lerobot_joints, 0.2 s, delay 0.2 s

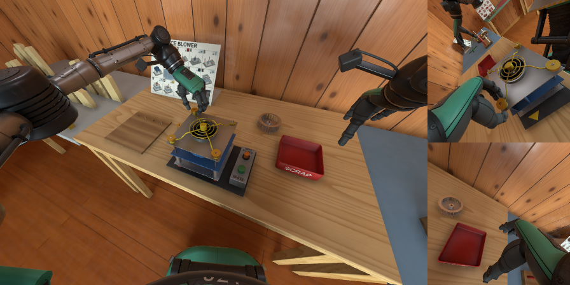R joints 83 81 -62 132 -120 97 -100, 441 -323 221, 0 0 -100, 82 -57 0, 96, tips 15 -12 123, 21 106 124, 4 106 125, -13 107 122, -28 104 102. L joints 97 27 -86 54 124 -89 -86, 576 112 168, 2 -1 -100, 39 92 0, 33, tips 15 -23 125, 23 -70 125, 6 -71 125, -10 -40 66, -22 -39 59. Torso joints 234. Base. Head 4 41. Camera 142 6 482, 66 5 -75, 7 -100 -1
{"right_j1.pos": 83.0, "right_j2.pos": 80.9, "right_j3.pos": -61.8, "right_j4.pos": 131.7, "right_j5.pos": -119.7, "right_j6.pos": 96.9, "right_j7.pos": -100.4, "right_grip.pos": 100, "right_thumb_x.pos": 15.0, "right_thumb_y.pos": -12.0, "right_thumb_z.pos": 123.1, "right_index_x.pos": 21.1, "right_index_y.pos": 105.6, "right_index_z.pos": 124.2, "right_middle_x.pos": 4.0, "right_middle_y.pos": 106.2, "right_middle_z.pos": 125.3, "right_ring_x.pos": -12.5, "right_ring_y.pos": 106.7, "right_ring_z.pos": 121.6, "right_little_x.pos": -28.1, "right_little_y.pos": 104.4, "right_little_z.pos": 102.2, "left_j1.pos": 97.0, "left_j2.pos": 27.0, "left_j3.pos": -85.7, "left_j4.pos": 54.5, "left_j5.pos": 123.9, "left_j6.pos": -88.8, "left_j7.pos": -85.7, "left_grip.pos": 34, "left_thumb_x.pos": 15.3, "left_thumb_y.pos": -22.9, "left_thumb_z.pos": 124.5, "left_index_x.pos": 23.2, "left_index_y.pos": -70.4, "left_index_z.pos": 125.4, "left_middle_x.pos": 6.3, "left_middle_y.pos": -70.6, "left_middle_z.pos": 125.3, "left_ring_x.pos": -9.6, "left_ring_y.pos": -39.9, "left_ring_z.pos": 66.0, "left_little_x.pos": -21.5, "left_little_y.pos": -39.1, "left_little_z.pos": 59.4, "t1.pos": 233.7, "forward.pos": 0.0, "left.pos": 0.0, "turn_left.pos": 0.0, "pan.pos": 4.0, "tilt.pos": 41.1}

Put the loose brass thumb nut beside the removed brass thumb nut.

{"right_j1.pos": 83.2, "right_j2.pos": 80.7, "right_j3.pos": -61.6, "right_j4.pos": 131.7, "right_j5.pos": -119.6, "right_j6.pos": 97.2, "right_j7.pos": -100.4, "right_grip.pos": 100, "right_thumb_x.pos": 14.9, "right_thumb_y.pos": -11.9, "right_thumb_z.pos": 123.1, "right_index_x.pos": 21.1, "right_index_y.pos": 105.6, "right_index_z.pos": 124.3, "right_middle_x.pos": 3.9, "right_middle_y.pos": 106.2, "right_middle_z.pos": 125.3, "right_ring_x.pos": -12.6, "right_ring_y.pos": 106.7, "right_ring_z.pos": 121.6, "right_little_x.pos": -28.2, "right_little_y.pos": 104.3, "right_little_z.pos": 102.2, "left_j1.pos": 98.6, "left_j2.pos": 11.5, "left_j3.pos": -87.8, "left_j4.pos": 30.9, "left_j5.pos": 121.5, "left_j6.pos": -108.2, "left_j7.pos": -114.3, "left_grip.pos": 34, "left_thumb_x.pos": 15.4, "left_thumb_y.pos": -22.8, "left_thumb_z.pos": 124.5, "left_index_x.pos": 23.2, "left_index_y.pos": -70.5, "left_index_z.pos": 125.4, "left_middle_x.pos": 6.3, "left_middle_y.pos": -70.6, "left_middle_z.pos": 125.3, "left_ring_x.pos": -9.7, "left_ring_y.pos": -39.8, "left_ring_z.pos": 66.0, "left_little_x.pos": -21.4, "left_little_y.pos": -38.9, "left_little_z.pos": 59.2, "t1.pos": 232.8, "forward.pos": 0.1, "left.pos": 0.0, "turn_left.pos": 0.0, "pan.pos": 4.0, "tilt.pos": 41.0}
